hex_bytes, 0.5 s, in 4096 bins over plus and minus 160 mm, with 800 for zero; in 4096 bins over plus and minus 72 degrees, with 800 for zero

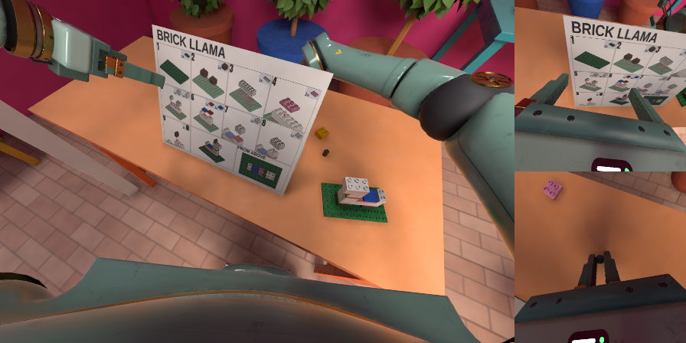R 129 416 535, -9 88 47, 99 2 17, 15. L -236 202 338, 41 71 57, 81 0 -58, 110. Base. Camera 453, 0 88 47, 100 0 0

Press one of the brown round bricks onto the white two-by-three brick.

713ABA3C47BF801872FF4800800800800800800000800800800
